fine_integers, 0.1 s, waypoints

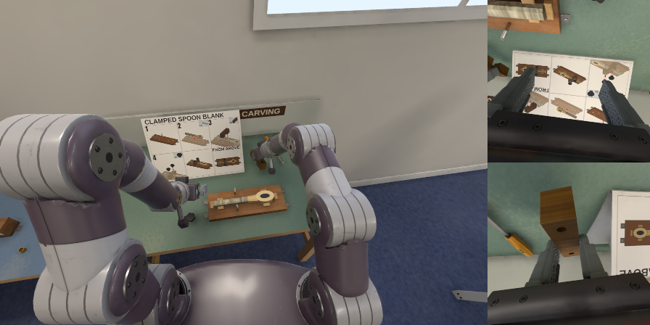R 638 -68 85, 53 24 -81, -42 91 -1, 31. L 390 189 183, 62 0 -79, 0 100 0, 94. Base. Head 0 50. Camera 20 0 769, 64 0 -77, 0 -100 0
63835,-6814,8511,-5533,24688,1647,3108,39024,18923,18255,-18,24763,-28,9400,0,0,0,-7,8721

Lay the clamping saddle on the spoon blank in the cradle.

58478,-7049,10673,-4142,25536,871,2123,39023,18860,18302,-17,24759,-28,9400,-1,0,0,-33,8710
